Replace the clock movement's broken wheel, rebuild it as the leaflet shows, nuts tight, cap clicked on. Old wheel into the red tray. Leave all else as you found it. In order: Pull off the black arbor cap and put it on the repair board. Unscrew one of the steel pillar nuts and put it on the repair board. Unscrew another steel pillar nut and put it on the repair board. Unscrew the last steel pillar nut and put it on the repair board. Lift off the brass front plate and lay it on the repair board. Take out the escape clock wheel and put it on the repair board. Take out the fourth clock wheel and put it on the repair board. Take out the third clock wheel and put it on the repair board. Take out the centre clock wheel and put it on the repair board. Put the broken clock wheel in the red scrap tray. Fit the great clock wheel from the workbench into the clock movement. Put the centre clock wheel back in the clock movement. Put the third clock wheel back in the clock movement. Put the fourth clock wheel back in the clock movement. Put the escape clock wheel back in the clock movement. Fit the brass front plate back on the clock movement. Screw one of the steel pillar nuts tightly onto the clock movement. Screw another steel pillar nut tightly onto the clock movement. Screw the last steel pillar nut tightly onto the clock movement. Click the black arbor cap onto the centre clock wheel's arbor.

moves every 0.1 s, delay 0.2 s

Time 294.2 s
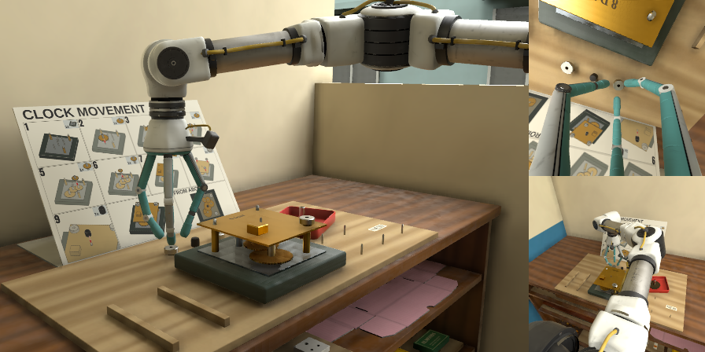C512 R459571455500600500421500439034t500477699i520511700m480512699e551486457

R500503497
R500507496
R500511496
R500514497
R500512498
R500509499
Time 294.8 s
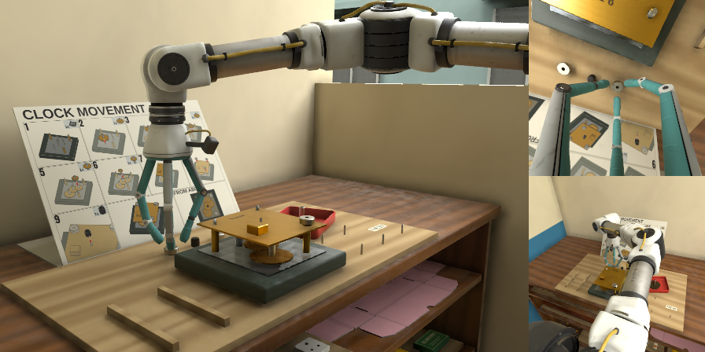C512 R459574454500600500421500439034t500477699i520511700m480512699e551488456

R500505499
hold
hold
hold
hold
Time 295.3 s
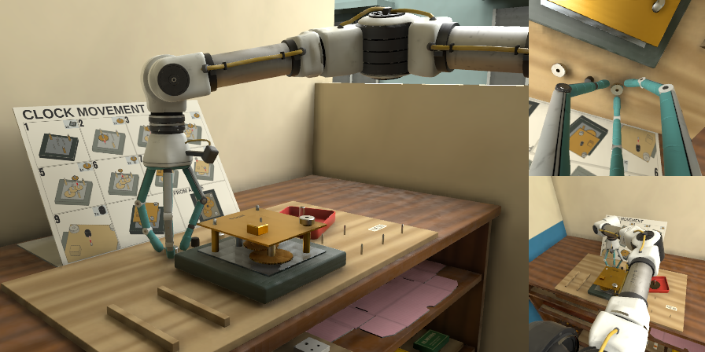C512 R459577454500600500421500439034t500477699i520511700m480512699e551490456

Rt500505500i495497500m504497500
hold
Ri495497500
Rt500505500i495497500m504498500
Ri495497499m504498500
Rt500501500i499499499m504498500
Rt500503499i495497498m504498499
